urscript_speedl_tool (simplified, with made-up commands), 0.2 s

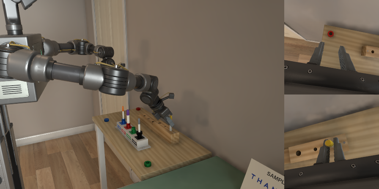R 135 484 1112, 52 82 24, 42 0 -91, 11. L -120 407 1554, 51 83 23, 41 0 -91, 36. Base. Camera 582, -1 28 96, 100 2 0

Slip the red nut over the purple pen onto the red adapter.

right: speedl(in_tool([0.062, 0.001, -0.091, 0.00, 0.00, 0.00]), a=5)
right: rq_move(236)
left: speedl(in_tool([0.000, 0.000, 0.000, 0.00, 0.00, 0.00]), a=5)
left: rq_move(172)
set_base([0.000, 0.000, 0.00])
